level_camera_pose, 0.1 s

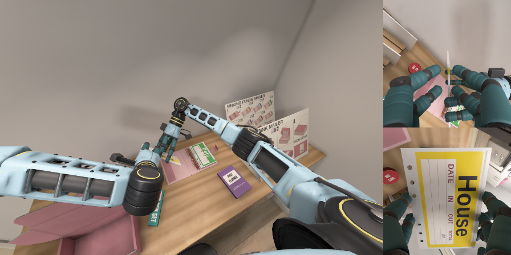R -126 453 325, -41 63 -66, 32 -58 -75, 100, tips 19 -58 132, 19 58 132, -19 58 133, -19 -59 133. L -163 387 271, -32 56 77, 45 -62 64, 16, tips 18 15 131, 19 -17 131, -19 -15 131, -19 15 131. Base. Camera 1485, 0 68 73, 100 0 0
R469613331459563434532442425100t500500500i500500500m500500500r500500500 L459597318468556577545438564016t500500500i500500500m500500500r500500500 B500500500

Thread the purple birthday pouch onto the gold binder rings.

R473608338457563435533444424085t500512502i500480503m500481503r500519503 L454597316467564569534439572014t500499499i500502500m500501499r500501500
